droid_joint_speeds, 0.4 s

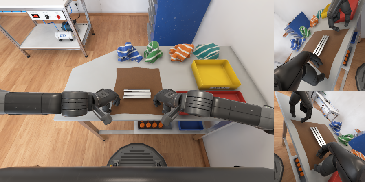R joints 46 53 -71 140 31 -72 49, 321 -111 37, -1 -1 -100, 83 56 -2, 26, tips 15 26 124, 24 67 125, 6 67 125, -10 40 66, -21 39 60. L joints 71 55 -98 140 30 -64 63, 323 114 37, -1 1 -100, -83 55 1, 26, tips 15 -26 124, 24 -68 126, 6 -68 125, -10 -40 66, -22 -39 60. Torso joints 279. Base. Head 0 55. Camera 88 0 554, 53 0 -85, 0 -100 0

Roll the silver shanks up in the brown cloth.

[-0.03, -0.01, -0.02, 0.00, -0.05, 0.04, -0.01, 0.73, 0.000, 0.000, 0.000, 0.000, 0.000, 0.000, 0.000, 0.000, 0.000, 0.000, 0.000, 0.000, 0.000, 0.000, 0.000, -0.03, 0.00, -0.01, 0.00, -0.06, 0.04, -0.02, 0.73, 0.000, 0.000, 0.000, 0.000, 0.000, 0.000, 0.000, 0.000, 0.000, 0.000, 0.000, 0.000, 0.000, 0.000, 0.000, 0.000, 0.000, 0.000, 0.000, 0.00, 0.00]
